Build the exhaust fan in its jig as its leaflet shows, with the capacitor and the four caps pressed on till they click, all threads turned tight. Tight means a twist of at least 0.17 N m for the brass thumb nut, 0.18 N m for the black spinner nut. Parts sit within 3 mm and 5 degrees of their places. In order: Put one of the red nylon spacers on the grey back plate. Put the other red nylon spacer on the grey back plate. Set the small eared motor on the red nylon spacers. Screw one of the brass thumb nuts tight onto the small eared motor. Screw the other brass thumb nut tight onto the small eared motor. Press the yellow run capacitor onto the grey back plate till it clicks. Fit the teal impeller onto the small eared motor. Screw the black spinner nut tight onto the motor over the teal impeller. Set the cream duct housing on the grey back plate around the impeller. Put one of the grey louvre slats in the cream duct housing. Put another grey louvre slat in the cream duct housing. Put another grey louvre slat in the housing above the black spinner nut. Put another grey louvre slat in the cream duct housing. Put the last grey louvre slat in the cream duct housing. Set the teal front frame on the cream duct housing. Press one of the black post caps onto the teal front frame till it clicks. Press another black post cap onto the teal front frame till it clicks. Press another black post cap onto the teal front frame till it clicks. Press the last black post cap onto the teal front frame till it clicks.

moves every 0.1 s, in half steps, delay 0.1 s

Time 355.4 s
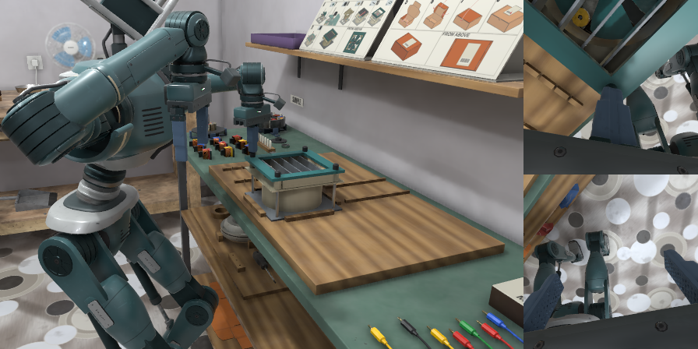C519 R468564461500600500481500402110e425540408 L493595572501600500437500422000e489555646

L500488500
L500490500
hold
hold
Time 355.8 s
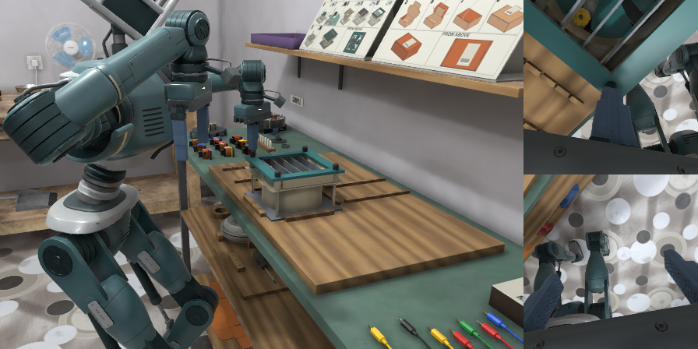C519 R468563461500600500481500402110e425540408 L493594572500600500437500422000e489554646

hold
L500502500500500500525
L499504502
hold
L500504500
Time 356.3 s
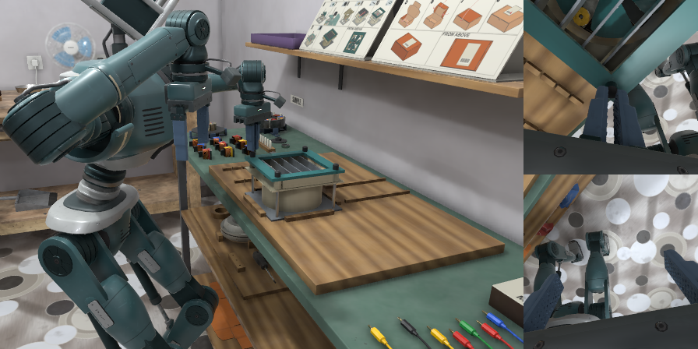C519 R468563461500600500481500402110e425540408 L493594572500600500437500422013e489554646

L500510500
L500516500
L500520500
L500518500
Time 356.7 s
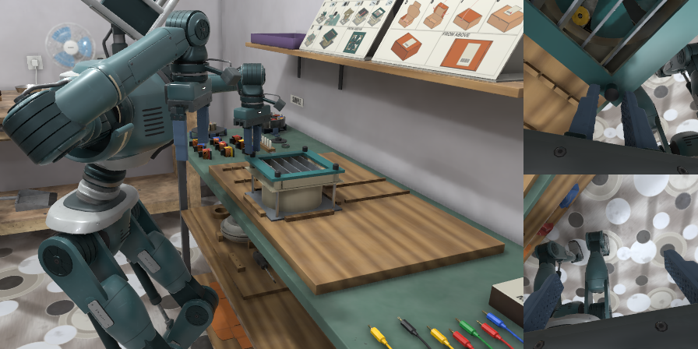C519 R468563461500600500481500402110e425540408 L493596572500600500437500422025e489555646

L500512500
hold
hold
hold
L500500500502500501475
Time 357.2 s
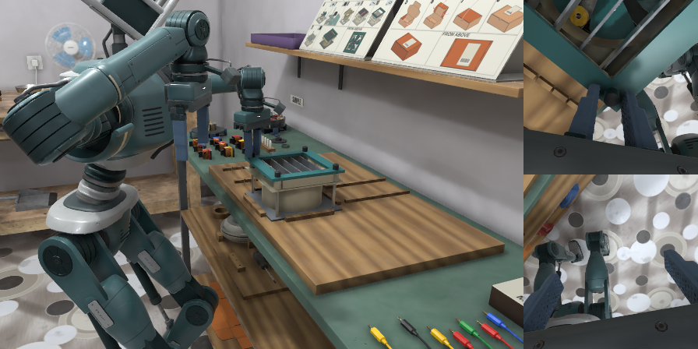C519 R468563461500600500481500402110e425540408 L493598572500600500437500422025e489556646

hold
hold
hold
hold
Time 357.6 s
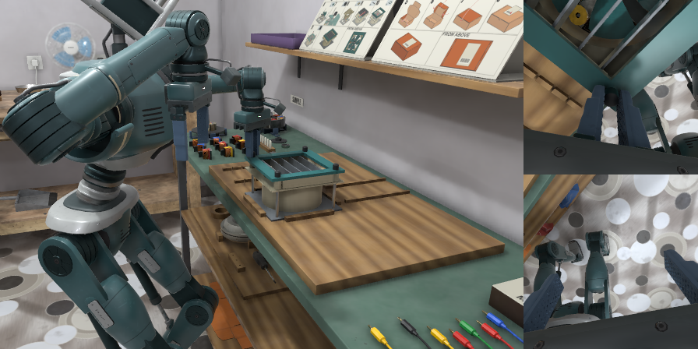C519 R468563461500600500481500402110e425540408 L493598572500600501437500422015e489556646

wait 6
L502498501
hold
hold
L500500500
hold
hold
hold
L500500500500500500535
hold
hold
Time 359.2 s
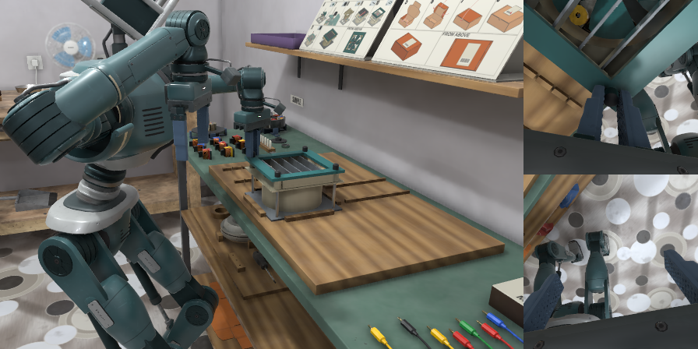C519 R468563461500600500481500402110e425540408 L493598572500600501437500422020e489556646

hold
hold
hold
hold
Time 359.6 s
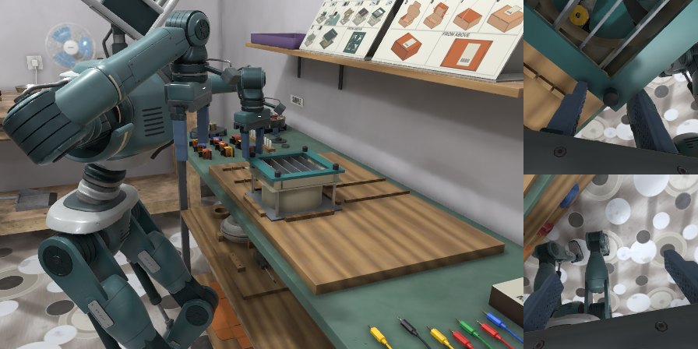C519 R468563461500600500481500402110e425540408 L493598572500600501437500422050e489556646

hold
L500494500
L501478498
L499458492
L492440475
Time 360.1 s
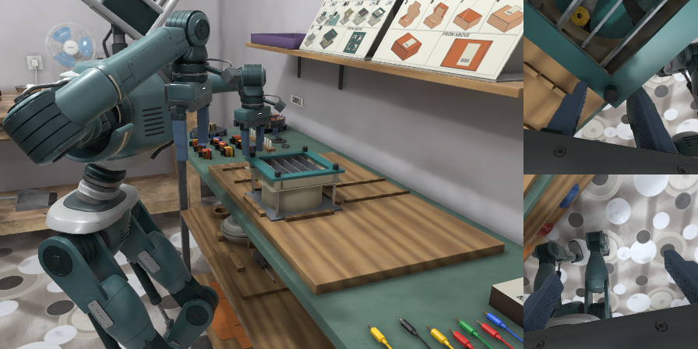C519 R468563461500600500481500402110e425540408 L493595572500600501437500422050e489556646

L488430461499500502500
L484426453e528438453
L484428453e523430454
L486436457e514432457
